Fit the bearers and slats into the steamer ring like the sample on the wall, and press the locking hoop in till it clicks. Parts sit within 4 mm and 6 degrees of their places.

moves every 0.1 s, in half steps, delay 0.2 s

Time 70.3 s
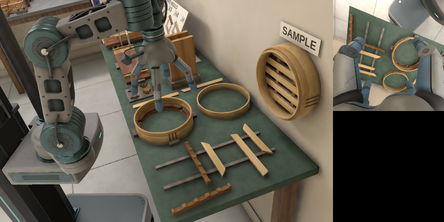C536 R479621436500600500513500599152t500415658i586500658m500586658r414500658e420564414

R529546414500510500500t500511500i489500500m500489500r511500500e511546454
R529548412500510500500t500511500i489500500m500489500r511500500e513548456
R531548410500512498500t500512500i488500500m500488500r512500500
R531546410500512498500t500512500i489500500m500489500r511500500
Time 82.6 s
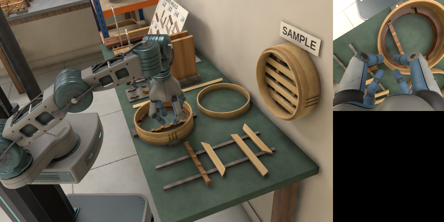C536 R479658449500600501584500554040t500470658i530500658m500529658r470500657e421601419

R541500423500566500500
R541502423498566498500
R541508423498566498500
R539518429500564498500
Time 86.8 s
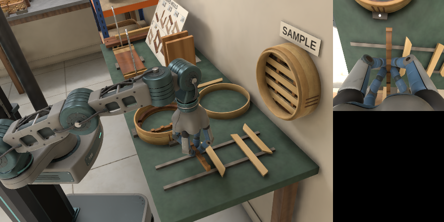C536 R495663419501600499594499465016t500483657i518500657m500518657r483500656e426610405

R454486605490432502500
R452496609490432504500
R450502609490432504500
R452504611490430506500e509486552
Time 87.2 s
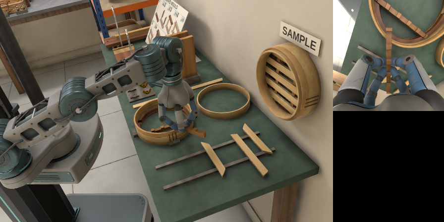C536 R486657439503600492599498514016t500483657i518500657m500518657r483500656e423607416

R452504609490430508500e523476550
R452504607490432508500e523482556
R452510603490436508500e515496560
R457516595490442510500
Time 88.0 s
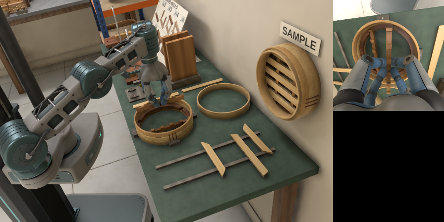C536 R467661479506598482550513586016t500483657i518500657m500518657r483500656e427606439

Rm501472482
Ri470499481m501472482
Rm502472482
Rm502472482
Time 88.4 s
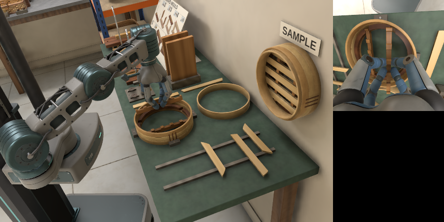C536 R467664481506598482546514588016t500483657i518500657m500518657r483500656e427609441

Ri470499481m502472482
R500506498500500502500i470499481m502472482
R500514496500500504500i470499481m502472482
R500526498i470499481m502472482
R498534500i470499481m502472482
R498536502i470499481m502472482
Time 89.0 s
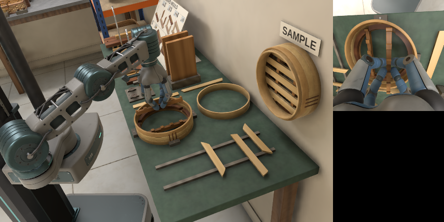C536 R467665481505598482546514588016t500483657i518500657m500518657r483500656e428610441

R500532502i470499481m502472482r525499485
R500524502i470499481m502472482r525499485
R498514502i470499481m502472482r525499485
R498506506i470499481m502472482r525499485
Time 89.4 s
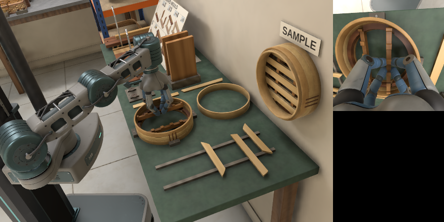C536 R466673481504598482546514588016t500483657i518500657m500518657r483500656e428616442

R498504508i470499481m502472482r525499485
R500504504506500502500i470499481m502472482r525499485
R500506498514500506500i470499481m502472482r525499484
R502510494520500508500t501519490i470499481m502472482r525499485
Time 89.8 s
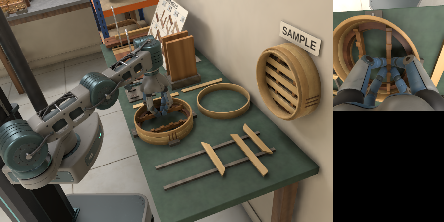C536 R466675482504598482546514588016t500483657i518500657m500518657r483500656e429618442

R502512492522500506500t501519490i470499481m502472482r525499485
R502510492518500506500t501519490i470499481m502472482r525499485
R500508494512500504500t501519490i470499481m503472482r525499485
Rt501519490i470499481m503472482r525499485
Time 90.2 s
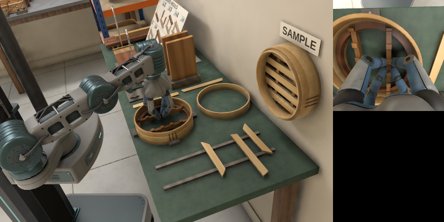C536 R466677482500600494545505589016t500483657i518500657m500518657r483500656e428620437

Ri470499481m503472482r525499485
Rt501519490i470499481m503472482r525499485
Rt501519490i470499481m503472482r525499485
Rt501514493i477499487m502478488r519499489
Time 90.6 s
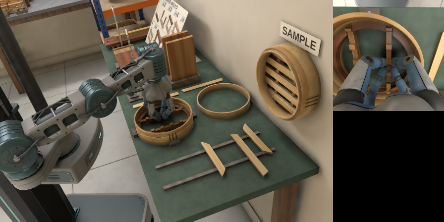C536 R466678481499600500545501589016t500483657i518500657m500518657r483500656e428621435

Rt500505498i492500496m501492496r507500497
Rt500499500i501500500m500501500r499500500
Rt500497500i503500500m500503500r497500500
Rt500495500i505500500m500505500r495500500
Rt500488500i511500500m500512500r488500500
Rt500487499i512500499m500512499r486500500
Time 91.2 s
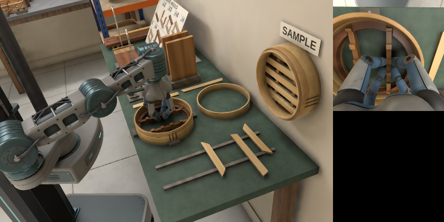C536 R466678481499600500545501589020t500481658i520500658m500520657r481500657e428620435

Rt500493500i507500500m500507500r493500501
Rt500499500i502500500m500501500r499500501
Ri499500500
hold
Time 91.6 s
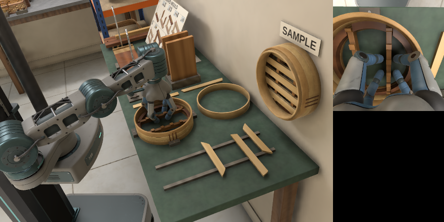C536 R466678481499600500545501589044t500469657i531500657m500531657r468500657e428621435

hold
R500498500
R502482500
R502464500
R504442498500506500500
R512426492500516500500
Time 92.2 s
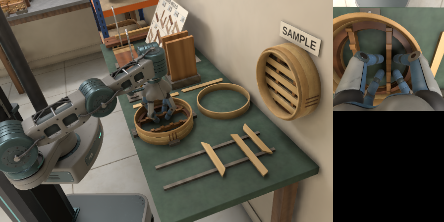C536 R466676481499600500545501589041t500470657i530500657m500530657r470500658e428619435

R540426473500532500500
R569438455500548500500
R591460441500558500500
R599480434498560500500
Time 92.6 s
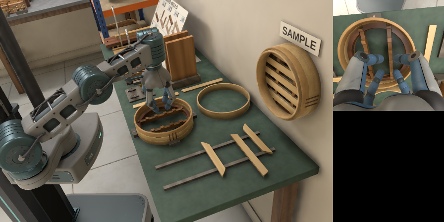C536 R470663479499600500556501583041t500470657i530500657m500530657r470500658e429606433

R603492430498560498500
R605498430500560498500
R603500430500560496500
R605500430498560496500
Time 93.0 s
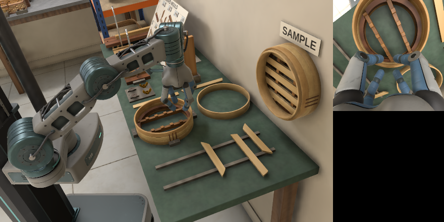C536 R490657465498600500586502552041t500470657i530500657m500530657r470500658e439599425

R605500430498560496500
R605500432500560496500
R603504432500560496500
R599510434498558496500
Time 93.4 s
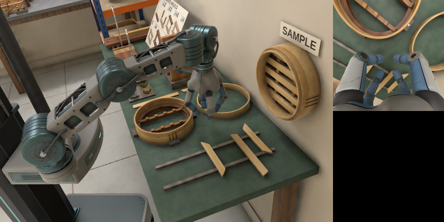C536 R512657450498600500600502510041t500470657i530500657m500530657r470500658e451599421

R585524445498550496500
R567536457498542496500
R542540473498528496500
R522538488500514498500
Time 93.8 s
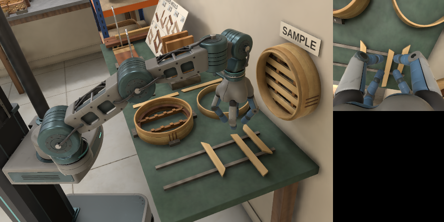C536 R532660437499600500595501469041t500470657i530500657m500530657r470500658e464601420

R508524496500504498500
hold
hold
hold
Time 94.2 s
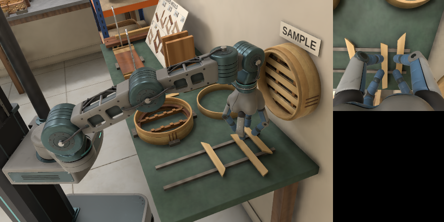C536 R538667433499600500590501456041t500470657i530500657m500530657r470500658e469609419

R506518502t500494500i506500500m500506500r493500499
R512534504t500482500i518500500m500518500r482500499
R512542504t500471500i529500500m500529500r471500500
R508538500t500467500i533500500m500534500r466500500
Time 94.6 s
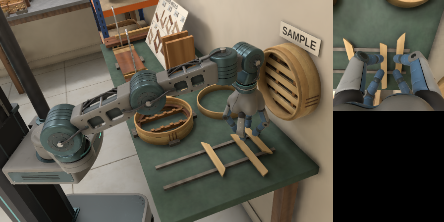C536 R539668433500600500590500456042t500469657i531500657m500530657r470500658e469612419

R504530500r475500500
R502522500
hold
hold
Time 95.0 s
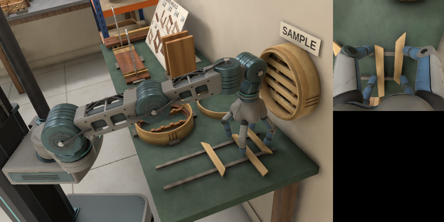C536 R541676434500600500590500456110t500434658i563500658m500563658r436500658e471619420

R498500500
Ri501500500
hold
Rt500505500i495500500m500494500r505500500
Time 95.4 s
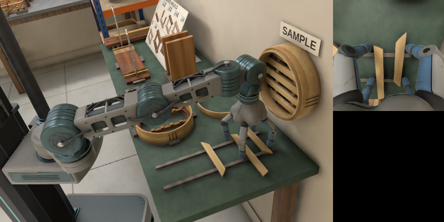C536 R540677434500600500590500456119t500431657i568500658m500569657r431500657e471621420

Ri495500500
Rt500505500r505500500
Rt500505500i495500500m500495500r505500500
Rt500505500i495500500m500495500r505500500
Rt500505500i495500500m500495500r505500500
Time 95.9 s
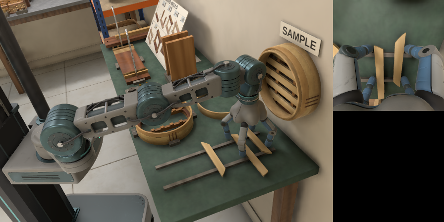C536 R540678434500600500590500456109t500436657i565500658m500564657r435500657e471621420

Rt500505500i495500500m500495500r505500500
Rt500505500i495500500m500495500r505500500
Rt500505500i495500500m500495500r505500500
Rt500505500i495500500m500495500r505500500
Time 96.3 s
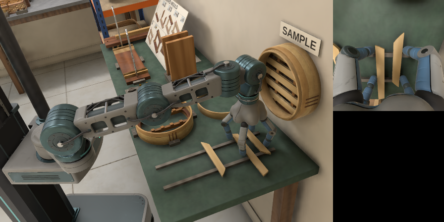C536 R540678434500600500590500456099t500441657i560500658m500559657r440500657e471621420

Rt500505500i495500500m500495500r505500500
Rt500505500i495500500m500495500r505500500
Rt500505500i495500500m500495500r505500500
Rt500505500i495500500m500495500r505500500
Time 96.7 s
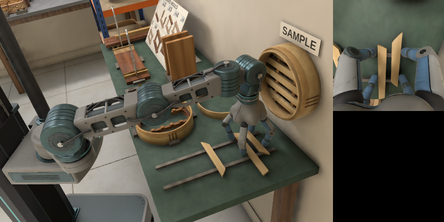C536 R540678434500600500590500456087t500448658i554500658m500553657r446500657e471621420

Rt500505500i495500500m500495500r505500500
Rt500505500i495500500m500495500r505500500
Rt500505500i495500500m500495500r505500500
Rt500505500i500500499m500495500r505500500
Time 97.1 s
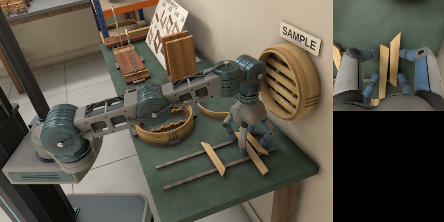C536 R540677434500600500590500456076t500453658i549500658m500548657r451500658e471621420

Rt500505500i501500500m500495500r505500500
Rt500505500m500495500r505500500
Rt500505500m500495500r505500500
Rt500505500m500500499r501500500
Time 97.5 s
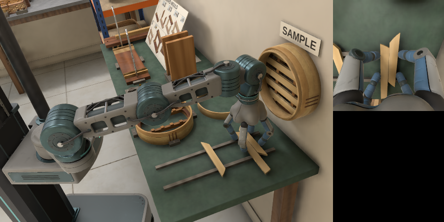C536 R540677434500600500590500456064t500459658i546500657m500543657r456500658e471621420

Rt500503499i495500499m500495499r505500499
Rt500504498i490500498m500490497r509500497
Rt500505498i489500498m500489498r510500497
Ri492500499
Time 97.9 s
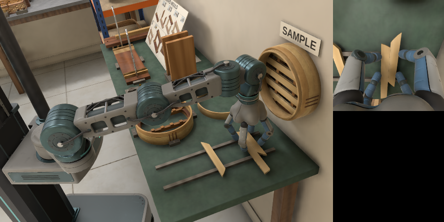C536 R540677434500600500590500456059t500463658i547500658m500541657r458500658e471621420

Ri494500499
Rt500503500i494500499m500494499r507500499
Rt500504499i493500498m500492498r508500498
R500504500t500504499i492500498m500491497r509500498
R500502500t500505498i491500498m500490497r511500497
R500500500t500506498i490500497m500489496r512500496
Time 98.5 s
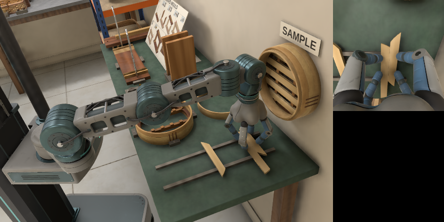C536 R540677434500600500590500456048t500468656i539500656m500535656r464500656e471621420

R500498500i489500497m500487496r513500496
R500494500t500507497i487500496m500486495r514500495
R500488500t500508497i486500496m500485495r515500495
R500474500t500509497i485500495m500484494r517500494
R498456500t500510497i484500495m500482494r518500494
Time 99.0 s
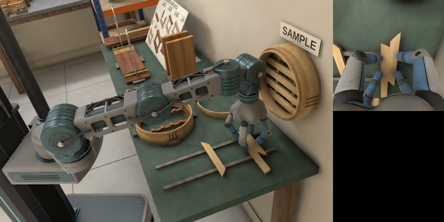C536 R540676434500600500590500456048t500468656i539500656m500535656r464500656e471620420

R490436504t500511496i483500494m500481493r519500493
R476428510498500504500i481500494m500480493r520500493
R450436521498500506500
R424454529498500508500
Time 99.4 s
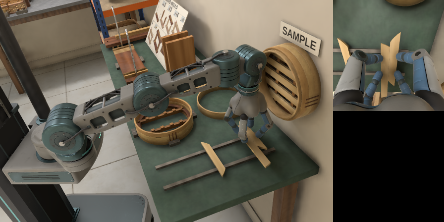C536 R540668434500600500590500456048t500468656i539500656m500535657r465500656e470611420

R407472533496502508500
R403488538496502508500
R401498540498500510500
R401500540498500510500
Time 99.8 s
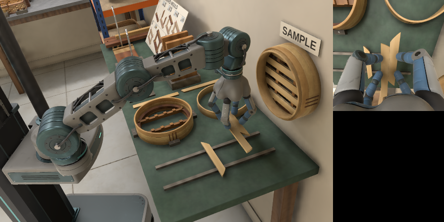C536 R525657440496600498590503456048t500468656i539500656m500535657r465500657e460600421

R401502540498500510500
R401504538498500510500
R399502538498502510500
R399502538498502510500
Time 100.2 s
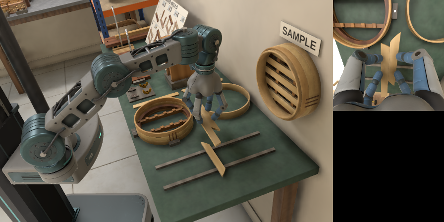C536 R504657448490599496589507455048t500468656i539500656m500535657r465500657e446594422

R401502538498500510500
R401502538498500510500
R401504540498502510500
R403506540498502510500
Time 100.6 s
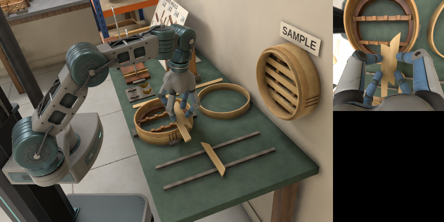C536 R483657456484599494588512455048t500468656i539500656m500535657r465500657e432585424

R411512533498500510500e470482506
R422518529498500508500
R446526521498500506500
R470530512
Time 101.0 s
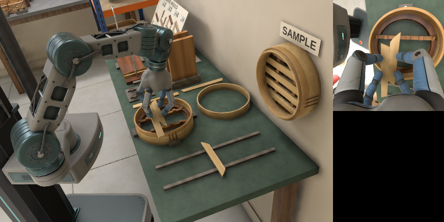C536 R463658464478597493587516454048t500468656i539500656m500535657r465500657e423578425

R488520504
hold
hold
hold
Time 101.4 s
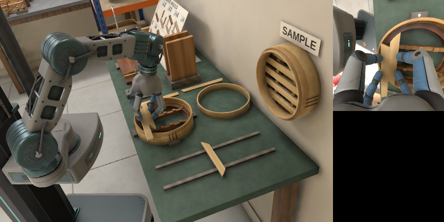C536 R455663467476597492587518454048t500468656i539500656m500535657r465500657e420578427

R490496496502496502500
R482494492502492502500
R486502492
R494512496500498500500
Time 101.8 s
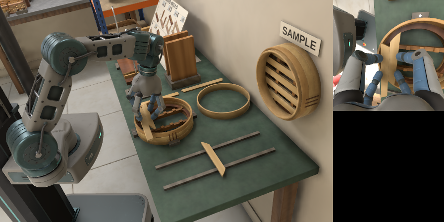C536 R454662467475597492587519455048t500468656i539500656m500535657r465500657e420578426

R496524498
R494530498
R492530498
R494530498
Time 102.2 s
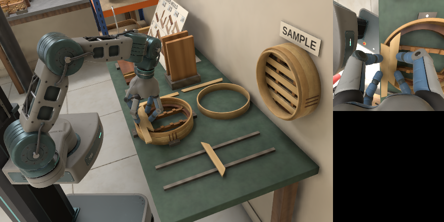C536 R452665466475597492588519457048t500468656i539500656m500535657r465500657e418578426

R494532498
R496530498
R494528500i492500497m500489495r508500497
R494518498r504500499
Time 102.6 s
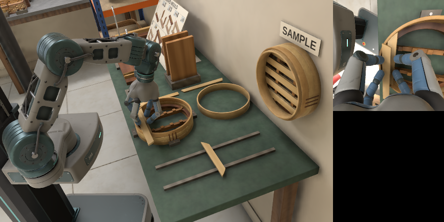C536 R451668465476597492588519457032t500475653i529500654m500526654r475500652e418578427

Rm500492496
R494516498i496500498
hold
R500500500500500500500
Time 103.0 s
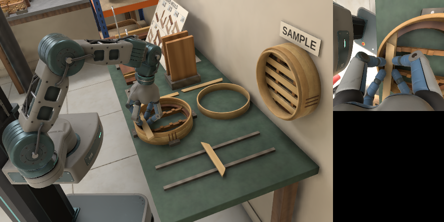C536 R451670466476597492588518457026t500479652i525500652m500524653r478500650e418579427

hold
Rr505500499
Rt500505499i492500498m500487496r510500497
hold
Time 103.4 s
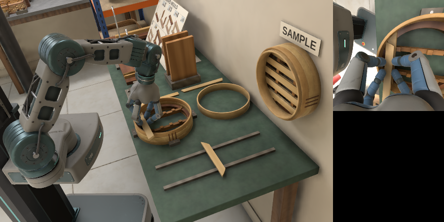C536 R452670466476597491588518456026t500479652i524500652m500523652r478500652e418579427

Rm500488496
Rt500501500r511500496
hold
hold
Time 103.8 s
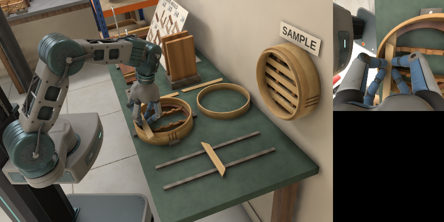C536 R452669466476597492588518456020t500483651i523500652m500522653r478500653e418579427

hold
hold
hold
hold
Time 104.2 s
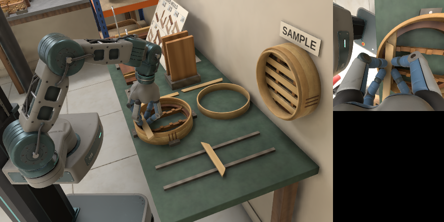C536 R452669466476597492588518456020t500483651i523500652m500522653r478500653e418579427

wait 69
R498502500t500498502i496500499m500492497r508500497
R498500500t500492504i502500502m500500501r499500501
R498494498t500486506i509500505m500509504r492500504
R498482498t500487504i510500505m500510504r489500504
R500470498m500510503r489500504
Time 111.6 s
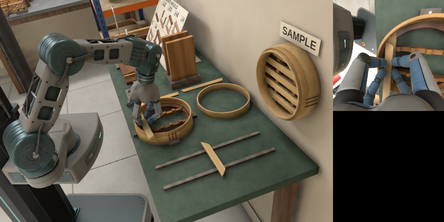C536 R452669466476597492588518456023t500481653i522500652m500522654r478500654e418579427

R502456494498500496500m500505501r494500501
R506448482494500492500r498500500
R511456462492500486500
R517474444490500484500
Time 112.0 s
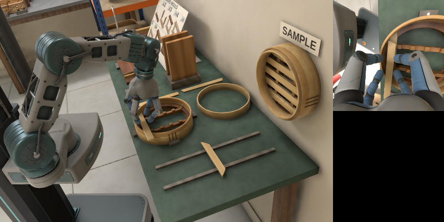C536 R452663465477597491588517456046t500468657i532500657m500532657r467500658e416576426

R519486434490500482500
R519494436490500482500
R515496448490500486500
R511498462490500490500
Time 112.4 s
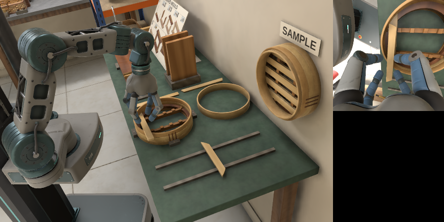C536 R455657454487598486589505456046t500468657i532500657m500533657r467500657e409571422

R508500480494500494500
hold
hold
hold
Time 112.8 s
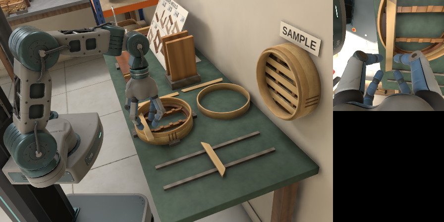C536 R458656446494598481589496455046t500468657i532500657m500533657r467500657e406569420

R498518502498500496500e504496502
R494534504496500494500e506496504
R494540504e506500506
R496536500
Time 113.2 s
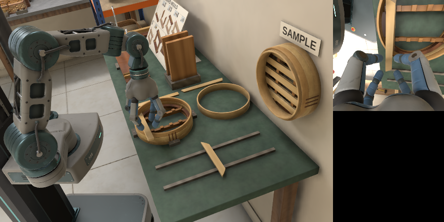C536 R458657446496598480589495456046t500468657i532500657m500533657r467500657e406569420

R498528496500500498500
R500520496
R500510498
R500504498
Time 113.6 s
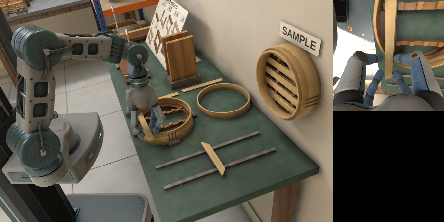C536 R457665446498598478589492455046t500468657i532500657m500533657r467500657e408569421

hold
hold
Rt500504500i495500500m500495500r505500500
hold
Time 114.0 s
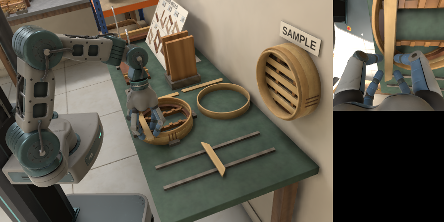C536 R457666445498598478589492456046t500468657i532500657m500533657r467500657e408569421

Rt500504500i495500500
Rt500505500i495500500m500495500r505500500
Ri499500500m500495500r501500500
Rt500499500m500495500
